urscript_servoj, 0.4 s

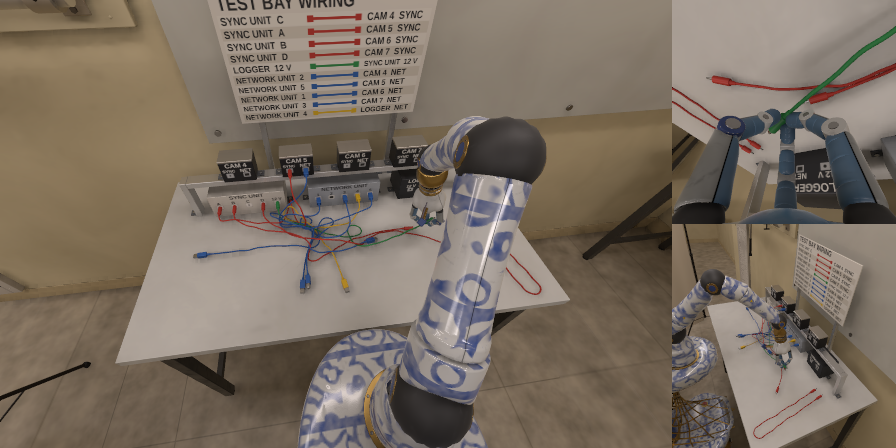R joints 26 35 8 98 -24 41 -31, 531 -217 878, 7 -22 -97, 88 47 -5, 6, tips 0 -13 146, 8 7 144, -4 8 144. Torso joints 504. Base. Head -8 50. Camera 16 140 1524, 64 -9 -77, -14 -99 0
servoj([0.4544, 0.6176, 0.1470, 1.7171, -0.4144, 0.7176, -0.5368])
rq_move(245)
set_thumb([0.000, -0.013, 0.146])
set_index([0.008, 0.007, 0.144])
set_middle([-0.004, 0.008, 0.144])
set_torso([0.504])
set_base([0.000, 0.000, 0.0000])
set_head([-0.1397, 0.8720])

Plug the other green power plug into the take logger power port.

servoj([0.5709, 0.7872, 0.2380, 1.4453, -0.4669, 0.7653, -0.8126])
rq_move(239)
set_thumb([0.000, 0.009, 0.134])
set_index([-0.011, -0.006, 0.129])
set_middle([0.014, -0.008, 0.128])
